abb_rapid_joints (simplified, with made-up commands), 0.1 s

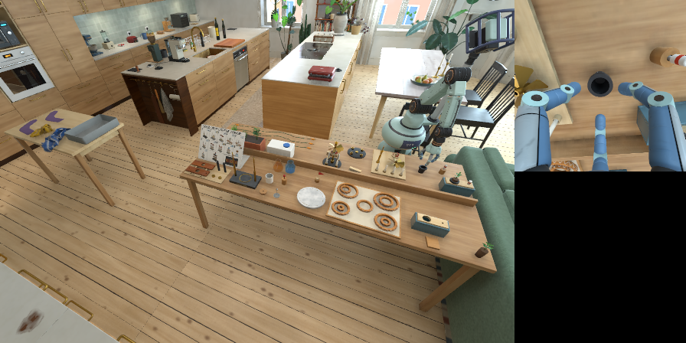R joints 6 22 133 3 18 -38, 334 -35 108, 0 0 -100, 87 49 0, 63, tips 0 -41 146, 33 19 146, -33 20 146. Torso joints 284. Base. Camera 1652 -1252 1236, -75 -3 -66, 1 100 -5
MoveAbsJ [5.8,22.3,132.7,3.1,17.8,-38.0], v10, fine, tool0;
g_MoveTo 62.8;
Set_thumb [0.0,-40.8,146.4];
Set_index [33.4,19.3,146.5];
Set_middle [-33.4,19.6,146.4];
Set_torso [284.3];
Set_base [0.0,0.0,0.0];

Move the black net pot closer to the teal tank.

MoveAbsJ [6.0,24.5,132.9,4.0,15.2,-39.3], v150, fine, tool0;
g_MoveTo 66.2;
Set_thumb [0.0,-40.4,146.2];
Set_index [35.9,20.6,146.5];
Set_middle [-36.1,20.4,146.6];
Set_base [-0.3,-0.1,0.0];
